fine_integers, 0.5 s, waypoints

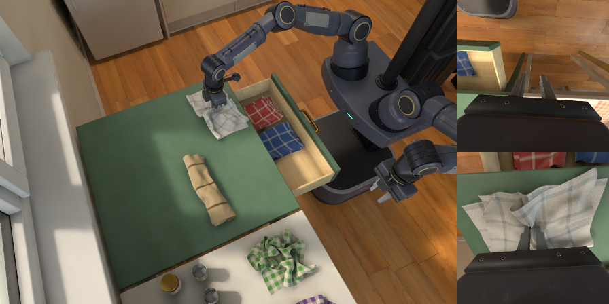R 681 -164 818, 4 0 -100, -4 100 0, 10. L 383 419 930, 11 -1 -99, 4 100 -1, 30. Base. Camera 920 570 1867, -17 -45 -88, -91 41 -3
68055,-16441,81759,-671,31019,-5,1036,38340,41878,93006,621,30320,-167,2968,0,0,0

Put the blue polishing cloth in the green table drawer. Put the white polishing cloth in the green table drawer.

68073,-16508,81753,-758,31043,50,550,37403,47120,93206,52,30336,-130,2968,-29,-5,-1
